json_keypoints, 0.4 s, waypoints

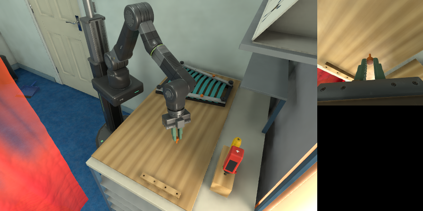R 707 -129 107, 23 -9 -97, 38 93 0, 15. Base. Camera 1010 -538 745, -53 52 -67, 69 72 1
{"arm": {"points": [680.2, -118.7, 223.4, 700.6, -145.5, 106.9, 714.0, -112.7, 107.1]}, "base": [0.0, 0.0, 0.000]}

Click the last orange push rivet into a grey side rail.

{"arm": {"points": [601.4, 6.1, 223.8, 628.6, -7.6, 107.3, 631.4, 12.3, 107.4]}, "base": [0.0, -0.1, 0.000]}
